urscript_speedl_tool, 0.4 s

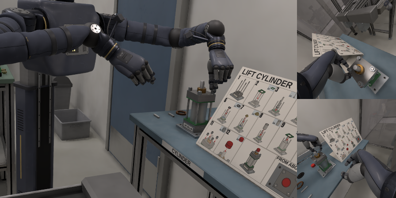R 16 221 1054, 48 71 52, 74 0 -68, 11, tips 15 28 124, 15 65 125, 6 43 74, -10 40 66, -21 39 60. L 254 254 1169, 1 100 1, -16 -1 99, 9, tips 15 -30 125, 16 -62 125, 7 -44 65, -10 -42 58, -22 -41 53. Base. Camera 427, 2 26 97, 100 -9 0

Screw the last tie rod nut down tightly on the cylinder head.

speedl(in_tool([0.000, 0.000, 0.000, 0.00, 0.00, 0.00]), a=5) # right
rq_move(224) # right
set_thumb([0.000, 0.000, 0.000]) # right
set_index([0.000, 0.000, 0.000]) # right
set_middle([0.000, 0.000, 0.000]) # right
set_ring([0.000, 0.000, 0.000]) # right
set_little([0.000, 0.000, 0.000]) # right
speedl(in_tool([0.000, 0.000, 0.011, 0.10, 0.29, -1.61]), a=5) # left
rq_move(231) # left
set_thumb([0.000, 0.000, 0.000]) # left
set_index([0.000, 0.000, 0.000]) # left
set_middle([0.000, -0.001, 0.007]) # left
set_ring([0.000, 0.004, 0.013]) # left
set_little([0.000, 0.001, 0.009]) # left
set_base([0.000, 0.000, 0.000])
